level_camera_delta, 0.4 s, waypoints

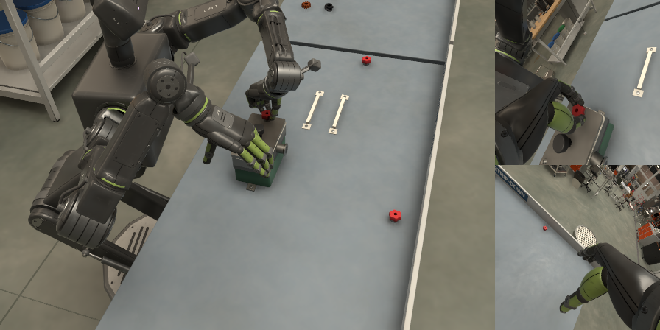R -69 737 729, 0 100 0, 99 0 -16, 96, tips 15 -12 123, 21 106 124, 4 106 125, -13 107 122, -28 104 102. L -5 954 1122, 1 100 2, 53 1 -85, 20, tips 13 -31 124, 24 -63 125, 7 -70 125, -10 -43 56, -22 -42 51. Base. Camera 1092, -5 72 70, 100 7 0

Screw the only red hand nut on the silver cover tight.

R500500500500500500500 L497500498499484499511t500507500i500493500m500494500r500500500l501501501 B500500500
